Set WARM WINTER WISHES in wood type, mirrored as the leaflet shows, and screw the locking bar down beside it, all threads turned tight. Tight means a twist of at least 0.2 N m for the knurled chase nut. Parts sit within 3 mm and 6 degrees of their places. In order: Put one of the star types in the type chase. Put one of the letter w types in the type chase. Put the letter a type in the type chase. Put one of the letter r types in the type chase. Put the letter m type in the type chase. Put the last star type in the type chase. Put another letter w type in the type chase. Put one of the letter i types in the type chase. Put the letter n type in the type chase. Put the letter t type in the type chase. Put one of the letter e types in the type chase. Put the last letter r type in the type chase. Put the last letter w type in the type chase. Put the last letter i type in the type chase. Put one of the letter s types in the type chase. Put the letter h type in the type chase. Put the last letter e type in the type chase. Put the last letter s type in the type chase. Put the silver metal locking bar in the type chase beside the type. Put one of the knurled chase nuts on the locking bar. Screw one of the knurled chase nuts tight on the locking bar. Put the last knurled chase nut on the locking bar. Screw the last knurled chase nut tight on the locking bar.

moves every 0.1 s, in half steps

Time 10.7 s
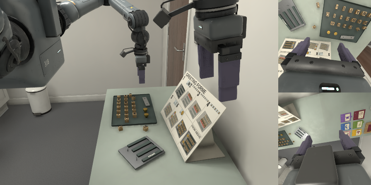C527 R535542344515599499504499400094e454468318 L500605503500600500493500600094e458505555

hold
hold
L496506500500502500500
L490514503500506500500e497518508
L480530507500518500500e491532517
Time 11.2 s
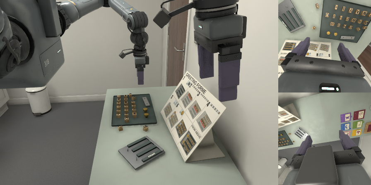C527 R535542344515599499504499400094e454468318 L498607503500600500497500600094e458506556

L471546510500530500500e489534517
L459564513500546500500e483550523
L451580515500562500500e476566530
L443592518500578500500e472572526
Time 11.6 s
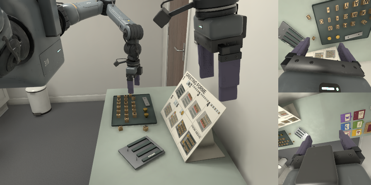C527 R535542344515599500504499400094e454467318 L489623507500600500537500593094e454518560

Re498504502 L439596518500590500500e465570524
Re500498500 L439594518500592498500e463566522
L443590518500586498500e465552518
L445586518500576500500e467552512
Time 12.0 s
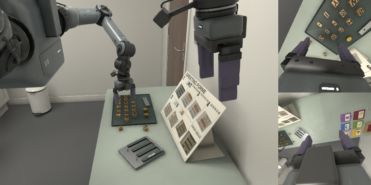C527 R535542344515599499504499400094e454467318 L475644511500600500587500550094e447532565

L453576515500566500460
L461564513500552500460
L471552510500540500460e480532503
L478542507500528500500e482526505
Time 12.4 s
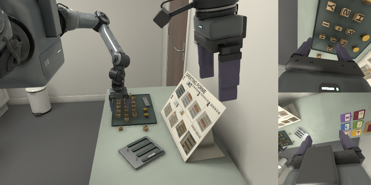C527 R535542344515599499504499400094e454468318 L467658513500600500599500515073e442540566

L482534505500520500460e494512502
L492524503500512498468
L498516500
L500510500500502500500
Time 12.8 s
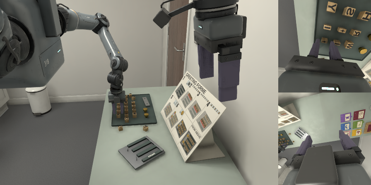C527 R535542344515599499504499400094e454467318 L466663514500600500600500507034e442543566

L500506500
hold
hold
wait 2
L500506500
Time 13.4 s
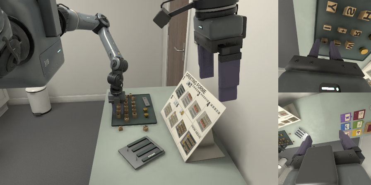C527 R535542344515599499504499400094e454467318 L466663514500600500600500507034e442543565

L500514500
L500518500
L500520500500500500482
L500516500
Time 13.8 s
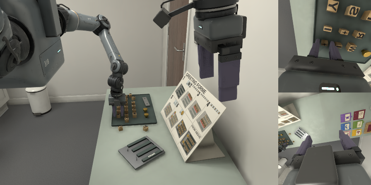C527 R535542344515599499504499400094e454467318 L465667514500600500600500507034e443545564

L500510500
hold
hold
hold
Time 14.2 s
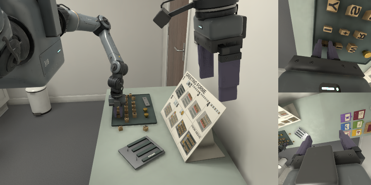C527 R535542344515599499504499400094e454467318 L465668514500600500600500507021e444546564

hold
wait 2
L500490500500500500490
L500480500
L502464500500506500500
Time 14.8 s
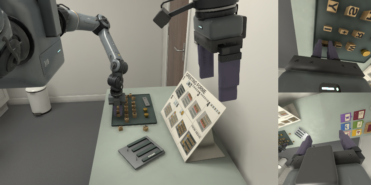C527 R535542344515599499504499400094e454467318 L465665514500600500600500506021e443545565

L506452494500518500500
L515456481500540500500
L526468464500564498500e535486488
L533478452500582498500
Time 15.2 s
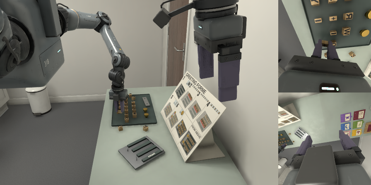C527 R535542344515599499504499400094e454468318 L470656508501600500595498468021e445541565

L537486448498594498500
L537494446498598498500
L535496450498600496500e558494462
L533498452496600496500
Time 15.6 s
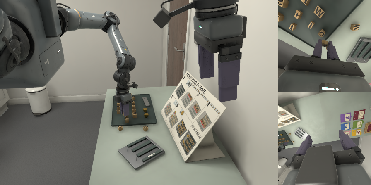C527 R535542344515599499504499400094e454467318 L478655496502600497547496412021e458540557

L531498454496600498500
L527498454496600500500e538508465
L529496456496600500500
L527498458496598500500
